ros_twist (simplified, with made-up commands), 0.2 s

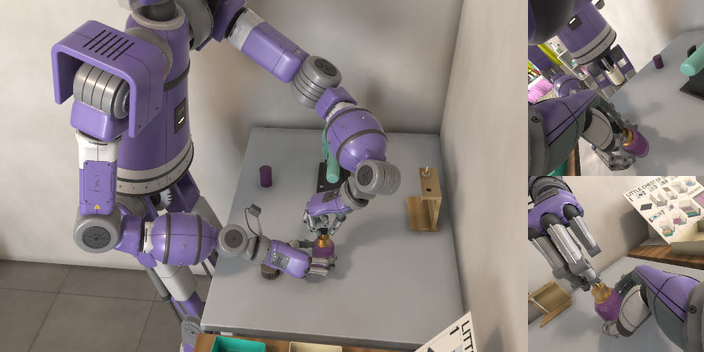R 389 -27 44, 44 77 -47, 87 -50 0, 51, tips 15 14 124, 24 80 125, 6 80 126, -10 43 56. L 395 -22 121, -2 0 -100, 100 6 -2, 11, tips 18 -33 124, 26 -60 125, 5 -59 124, -10 -43 56. Base. Camera 676 -915 1075, -33 69 -65, 92 39 -5

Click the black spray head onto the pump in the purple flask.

right_twist: {linear: {x: -0.002, y: -0.002, z: 0.002}, angular: {x: 0.00, y: 0.00, z: 0.00}}
right_gripper: {position: 0.067}
right_thumb: {thumb_x: 0.000, thumb_y: -0.044, thumb_z: 0.000}
right_index: {index_x: 0.000, index_y: 0.049, index_z: 0.000}
right_middle: {middle_x: 0.000, middle_y: 0.049, middle_z: 0.000}
right_ring: {ring_x: 0.000, ring_y: -0.005, ring_z: 0.025}
left_twist: {linear: {x: -0.009, y: 0.025, z: 0.046}, angular: {x: 0.00, y: 0.00, z: -0.01}}
left_gripper: {position: 0.025}
left_thumb: {thumb_x: -0.010, thumb_y: 0.035, thumb_z: 0.001}
left_index: {index_x: 0.001, index_y: -0.047, index_z: -0.005}
left_middle: {middle_x: 0.005, middle_y: -0.045, middle_z: 0.000}
left_ring: {ring_x: 0.000, ring_y: 0.005, ring_z: 0.025}
cmd_vel: {linear: {x: 0.000, y: 0.000}, angular: {z: 0.00}}
